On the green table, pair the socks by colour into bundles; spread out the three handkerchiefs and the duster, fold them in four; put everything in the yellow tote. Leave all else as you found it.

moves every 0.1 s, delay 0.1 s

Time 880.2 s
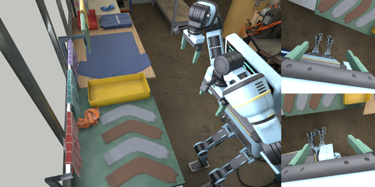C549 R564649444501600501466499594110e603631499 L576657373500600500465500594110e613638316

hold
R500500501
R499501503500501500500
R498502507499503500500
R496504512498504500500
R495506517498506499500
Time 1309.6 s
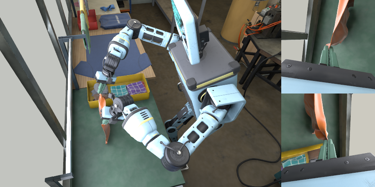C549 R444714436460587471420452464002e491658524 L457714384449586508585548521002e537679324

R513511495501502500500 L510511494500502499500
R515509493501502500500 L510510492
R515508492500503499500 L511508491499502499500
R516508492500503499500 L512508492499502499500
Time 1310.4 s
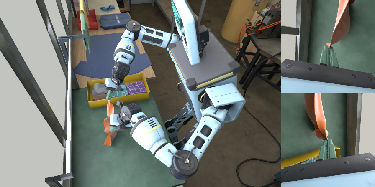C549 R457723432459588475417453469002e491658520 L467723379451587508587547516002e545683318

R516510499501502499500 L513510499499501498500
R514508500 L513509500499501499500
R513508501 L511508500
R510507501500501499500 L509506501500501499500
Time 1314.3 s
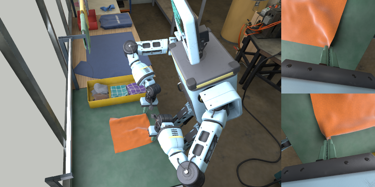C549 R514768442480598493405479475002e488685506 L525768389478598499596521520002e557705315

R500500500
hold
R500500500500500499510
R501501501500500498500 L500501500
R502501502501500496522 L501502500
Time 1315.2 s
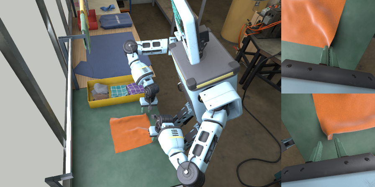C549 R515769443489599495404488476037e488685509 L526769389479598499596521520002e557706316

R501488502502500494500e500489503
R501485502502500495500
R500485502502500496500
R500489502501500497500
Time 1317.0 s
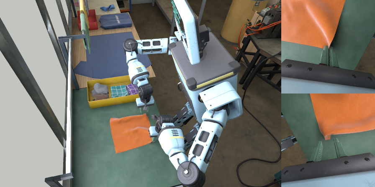C549 R513767441500600500403500475034e488684509 L526770389479598499596521520002e557705316

R499511499
R499508499
R500504500
hold
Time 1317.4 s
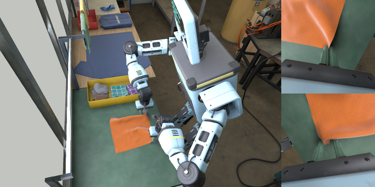C549 R512771441500600500403500476031e488687508 L526770389479598499596521520002e557705316

hold
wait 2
R500501500
R500502500
R500502500
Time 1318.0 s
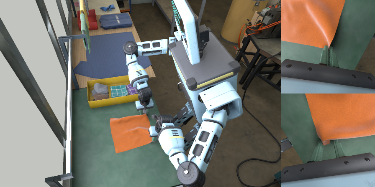C549 R512772441500600500403500476031e488687508 L526770389479598499596521520002e557705316

hold
R500501500
R500502500500500500496
R500502500
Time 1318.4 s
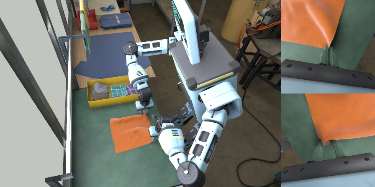C549 R512773441500600500403500475031e488687508 L526770389479598499596521520002e557705316

R500501500500500500496
R500501500
R500502500500500500496
hold
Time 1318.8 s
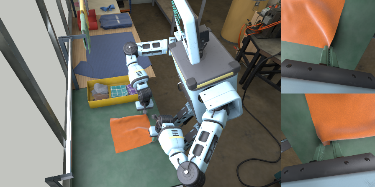C549 R512773441500600500403500476019e488688508 L526770389479598499596521520002e557705316

R500502500500500500494
hold
L500501500
R499501500
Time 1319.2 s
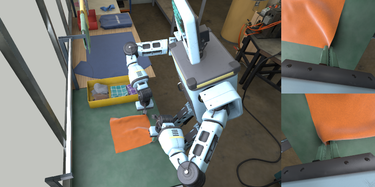C549 R512773441501600500403500475013e488688508 L526770389479598499596521520002e558705316

R499501500500500500493
R499501500500500500493
R499502500500501500495
hold
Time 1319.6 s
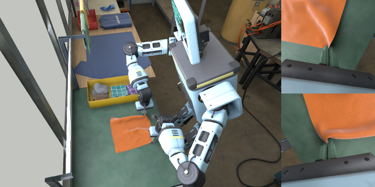C549 R512773441501600500403501475003e488688508 L526770389479598499596521520002e558706316

R499501500
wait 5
R499502500
hold
L500500500
hold
hold
R499499500
R499497501 L500499500500500499500
R501493502 L500499500500500498500
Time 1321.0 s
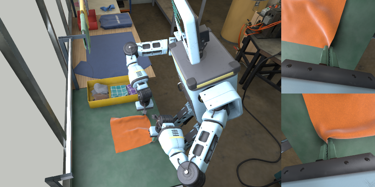C549 R512773441501600500403501476002e488688508 L526770389479598499596521520002e558706316

R502490503 L500498500
R502488503 L501498500500499498500
R503488504500500501500 L501498500500499498500
R504488504500500502500 L501497500501500497500
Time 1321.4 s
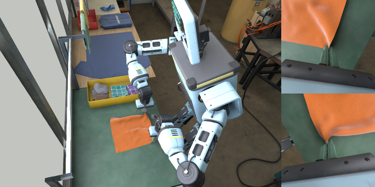C549 R513769442501600500403501476002e488686509 L526769389481598499596519520002e557705316

R504488504499500504500 L501497500501500497500
R505488504499499505500 L501497500501500497500
R506489504499500505500 L501496501500500497500
R507489504499500506500 L502496501500500497500
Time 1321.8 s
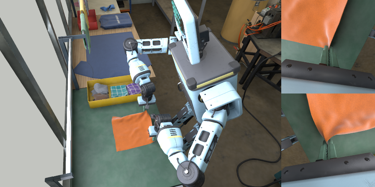C549 R515764444495600499403495476002e488682511 L526768389485599500597515521002e557704315

R508490504499500506500 L502497501501500497500
R509492504499500505500 L502497500
R508494503499500505500 L502497500500500498500
R507496502499500504500 L502498501500500498500
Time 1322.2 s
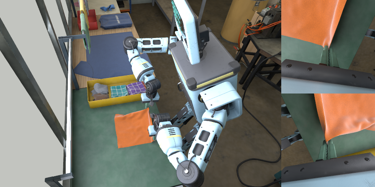C549 R518760445487599497404487476002e488680510 L527766390489599501597511521002e556703315

R506497502500500503500 L501499501500500498500
L501500500
hold
hold
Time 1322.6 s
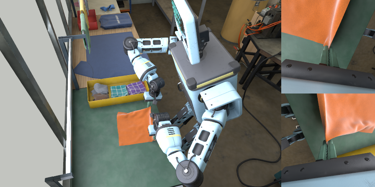C549 R520758446482598496405482476002e488679508 L528766390491600501597509521002e555703316

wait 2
R502502500 L502501499
R504504500500501499500e499501499 L503501499500501499500
R507507500500502498500e500504496 L504502500500501498500
R508508501500502497500 L505503500500501497500
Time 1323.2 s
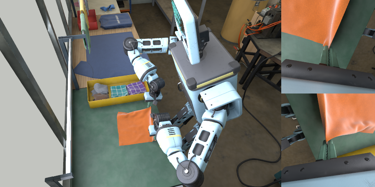C549 R521759446483599496404483477002e488680508 L529766390491600501598508520002e556703315

R509510501500503497500 L507504500500502497500
R509512500501503497500 L508504500500502497500
R509513499501503497500 L508504500500502497500
R509512499500503497500 L508505500499502497500
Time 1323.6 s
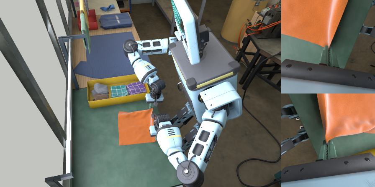C549 R525764446487599497403487481002e488684506 L531767390495600501598504518002e556704315

R508512500500503497500 L507506500499502498500
R507511500500503497500 L506505500499502498500
R505509500500502498500 L505504500500502498500
R503506500500501499500 L504503500
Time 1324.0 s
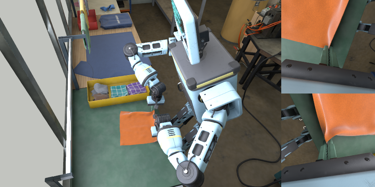C549 R528769446492600498402492485002e488689505 L534770390499600500599501515002e556705316

R501503500500501499500 L502502500
hold
R500500500
hold
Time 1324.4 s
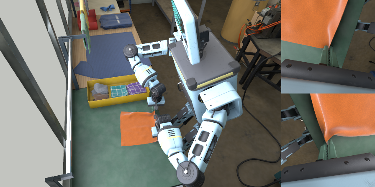C549 R529770446493600499401493486002e489691505 L535770390500600501599500514002e557705316

R500500500500500500510 L500500500500500500510
R501500500500500500509 L501500500
R502500501501501499528 L502500499500500500532
R502500502501502498500 L502500499
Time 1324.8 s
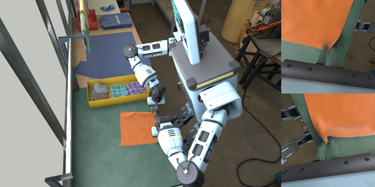C549 R529771446494600499401493486011e489691505 L536770390500600501599500514019e557705316

R501499502500502497525 L502500500500500500510
R501496501500501497500 L501497501499501500500
R500492500500501498500 L500492501
R499487499500501498500 L498487501500501499500
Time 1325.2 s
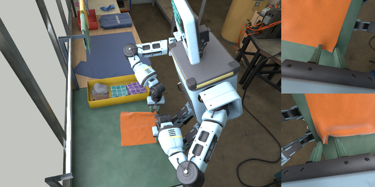C549 R530769447498600500401498489036e489691507 L536769390500600500599500513036e557705316

R498484499 L497484502500501499500
R498485499501500499500 L497484503
R498488499501501499500e499489499 L498488502
R499493499 L499494501
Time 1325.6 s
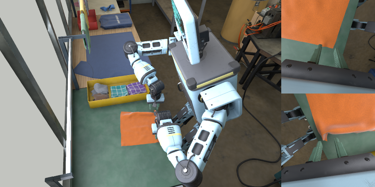C549 R529763447499600500401499489036e488687508 L535763391500600500599500512036e555703316

hold
hold
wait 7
L494499500500501500505
L487500500500500500513
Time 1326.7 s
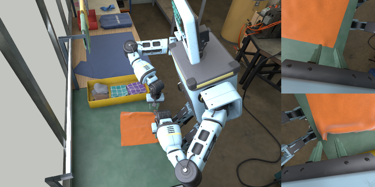C549 R529762446500600501400500490036e488685507 L535762391501600500599500512036e554702316

L480500499500500500500e492495503
L475501498500500500509e491494503
L472502498
L471503498500500500508
